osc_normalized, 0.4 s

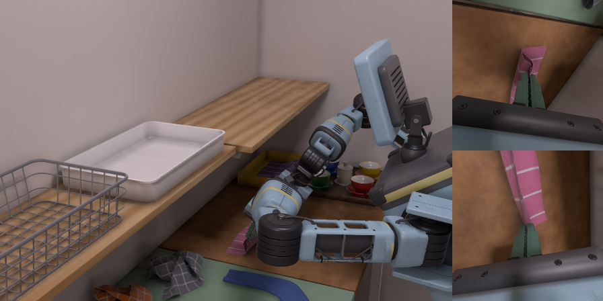R 556 -120 59, 50 14 -85, 86 -1 51, 2. L 567 80 60, 50 -24 -83, 86 0 51, 2. Base. Camera 25 1479 842, 38 -86 -33, -91 -41 0

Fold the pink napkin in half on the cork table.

[-0.148, 0.003, -0.114, 0.003, 0.247, -0.001, 0.95, -0.161, 0.002, -0.115, 0.006, 0.264, -0.010, 0.95, 0.000, 0.000, 0.000]
